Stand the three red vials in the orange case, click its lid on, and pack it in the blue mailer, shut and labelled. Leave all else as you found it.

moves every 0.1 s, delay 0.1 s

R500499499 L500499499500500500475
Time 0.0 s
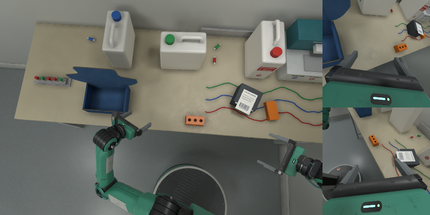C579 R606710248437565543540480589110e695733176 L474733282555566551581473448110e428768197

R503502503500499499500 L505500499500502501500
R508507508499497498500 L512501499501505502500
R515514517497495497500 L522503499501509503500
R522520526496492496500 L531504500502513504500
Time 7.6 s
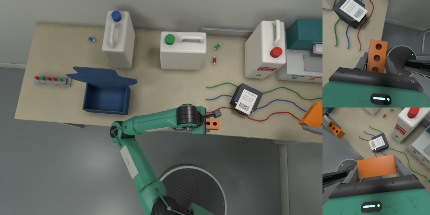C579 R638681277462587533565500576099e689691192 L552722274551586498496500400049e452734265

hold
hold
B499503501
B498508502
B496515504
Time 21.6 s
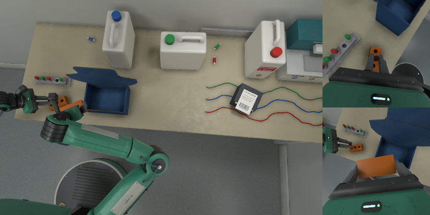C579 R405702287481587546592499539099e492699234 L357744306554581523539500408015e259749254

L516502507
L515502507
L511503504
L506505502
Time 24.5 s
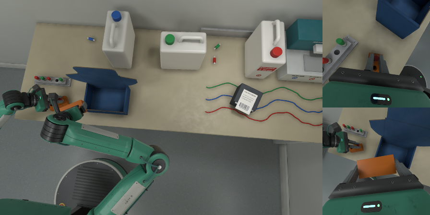C579 R405702287481587546592499539099e492699234 L365753310554581523539500408015e265753254

L499503499
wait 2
L500499499
hold
L500499499500500500514
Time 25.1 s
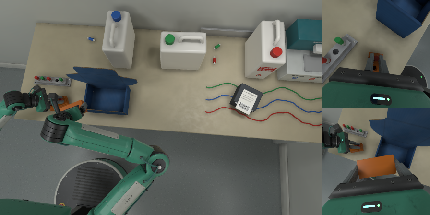C579 R405702287481587546592499539099e492699234 L365755310554581523539500408015e265754253

hold
hold
hold
L500498499
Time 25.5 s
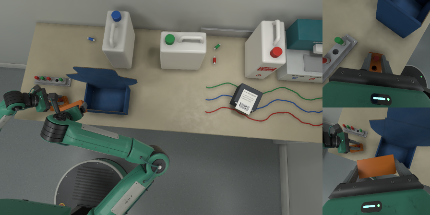C579 R405702287481587546592499539099e492699234 L365755310554581523539500408029e265754253

L500490499
L499480500
L496472506
L491470513
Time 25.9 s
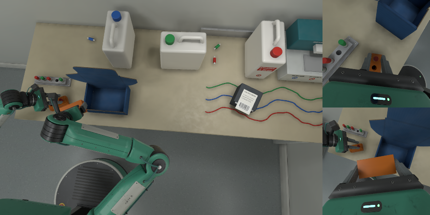C579 R405702287481587546592499539099e492699234 L364750310554581523539500408029e265752255

L482479525
L474490536
L470498542
L470499542
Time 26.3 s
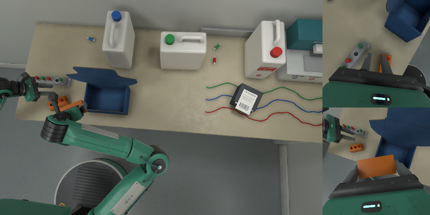C579 R405702287481587546592499539099e492699234 L356742323554581522539500408029e264745258

L474500536
L479499529
L485500520
L490499513
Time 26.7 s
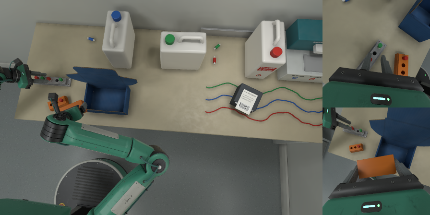C579 R405702287481587546592499539099e492699234 L346743338554581522538500408029e264740260

hold
L499499501
L500499499500499500500
hold
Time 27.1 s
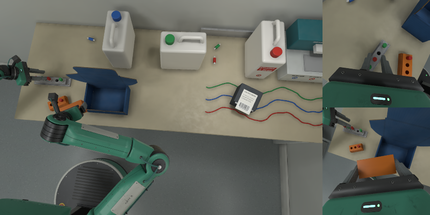C579 R405702287481587546592499539099e492699234 L345743340554581522539500408029e264739261

hold
hold
L500508499
L500516499
L500520499e504513496
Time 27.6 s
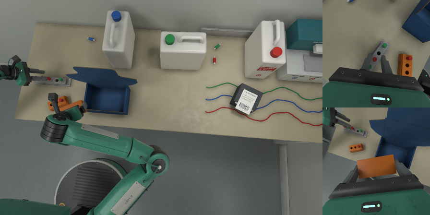C579 R405702287481587546592499539099e492699234 L345744340553581523539500408029e264740261

L500519499e503512496
L501517498
L500512499501501500500
L500506499
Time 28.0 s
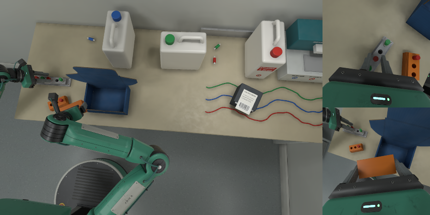C579 R405702287481587546592500539099e492699234 L345752340554581522539500408029e264744259

hold
hold
L500499499500500500480
hold
